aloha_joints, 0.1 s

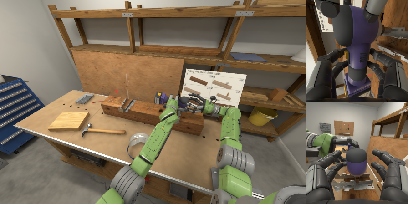R joints 33 21 58 15 133 -117 38, 653 -270 278, 46 89 6, 88 -46 9, 76, tips 19 -46 147, 18 46 146, -18 46 147, -18 -46 146. L joints -38 8 60 48 -11 -53 36, 692 -182 256, 90 -32 -29, -26 13 -96, 45, tips 18 36 146, 18 -25 146, -18 -26 146, -18 31 145. Torso joints 747. Base. Camera 123 -8 705, 78 -4 -62, -5 -100 0
[-0.663, 0.133, 1.040, 0.837, -0.197, -0.926, 0.628, 0.36, 0.018, 0.036, 0.146, 0.018, -0.025, 0.146, -0.018, -0.026, 0.146, -0.018, 0.031, 0.145, 0.573, 0.362, 1.020, 0.266, 2.322, -2.039, 0.666, 0.60, 0.019, -0.046, 0.147, 0.018, 0.046, 0.146, -0.018, 0.046, 0.147, -0.018, -0.046, 0.146, 0.747, 0.000, 0.000, 0.000]

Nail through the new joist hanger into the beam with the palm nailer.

[-0.664, 0.129, 1.049, 0.842, -0.192, -0.937, 0.627, 0.24, 0.018, 0.008, 0.138, 0.016, 0.009, 0.131, -0.020, 0.009, 0.131, -0.020, -0.014, 0.124, 0.538, 0.344, 1.034, 0.283, 2.292, -1.985, 0.647, 0.58, 0.019, -0.043, 0.145, 0.018, 0.043, 0.144, -0.018, 0.043, 0.144, -0.018, -0.043, 0.144, 0.747, 0.000, 0.000, 0.000]
